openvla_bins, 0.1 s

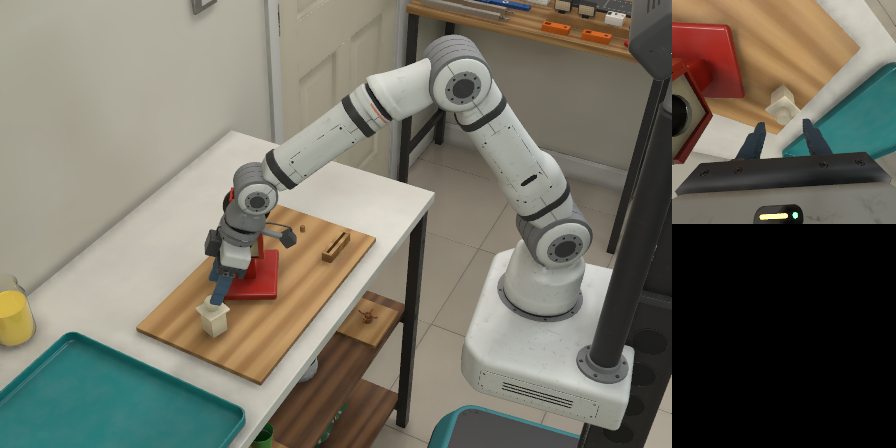R -215 112 1457, -37 77 53, 15 61 -78, 53. Camera 1112, 0 -79 -62

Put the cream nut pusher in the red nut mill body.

127 131 130 128 128 128 122
